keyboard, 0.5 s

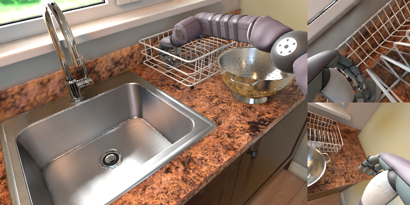R 549 60 553, 0 100 0, 10 0 99, 114, tips 15 -24 137, 21 109 141, 4 109 141, -13 110 136, -28 111 118. L 45 419 910, -12 96 26, 39 29 -87, 16, tips 16 -26 139, 21 -58 140, 4 -57 141, -12 -53 136, -27 -55 121. Camera 1484, -5 59 81, 100 9 0

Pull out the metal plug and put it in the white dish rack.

L> a1 f1 x15 thumb -1 0 0 index 0 1 -1
